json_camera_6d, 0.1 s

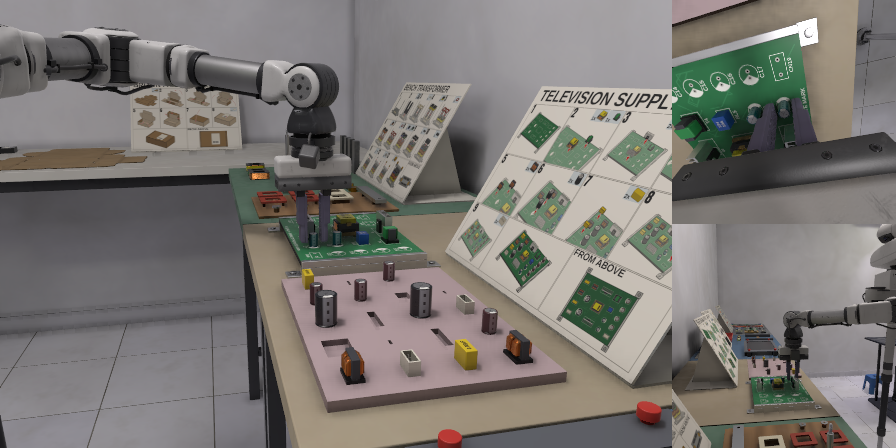R -35 15 881, 0 97 25, -98 6 -21, 20. Base. Camera 279, 0 -97 -25
{"arm": {"position": [-0.035, 0.015, 0.881], "rotation": [0.220, 0.246, -0.944, -0.976, 0.059, -0.212], "gripper": 0.020}, "base": [0.000, 0.000, 0.000]}

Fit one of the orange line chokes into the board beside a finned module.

{"arm": {"position": [-0.035, -0.004, 0.870], "rotation": [0.220, 0.246, -0.944, -0.975, 0.062, -0.211], "gripper": 0.020}, "base": [0.000, 0.000, 0.000]}
